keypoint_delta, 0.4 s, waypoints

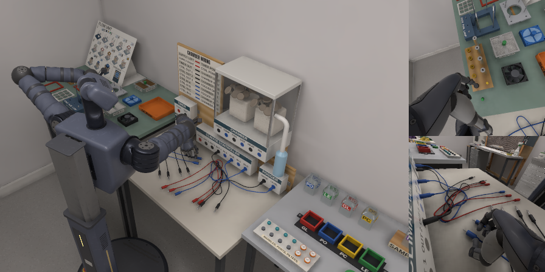R -29 1313 1524, 44 90 -5, -11 0 -99, 9, tips 18 30 106, 18 64 108, 7 43 74, -10 40 66, -21 39 59. L -541 1076 1657, 51 85 -10, 75 -50 -44, 72, tips 15 12 123, 16 -106 124, 6 -44 74, -10 -40 66, -21 -39 60. Base. Camera 2133, 1 61 79, 100 -1 0

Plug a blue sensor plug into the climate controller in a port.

R508524500501500504499500496t499500500i500500500m500500500r500501500l500500499 L499501501499501503506498497t500500500i500500500m500500500r500500499l499500501 B500500501
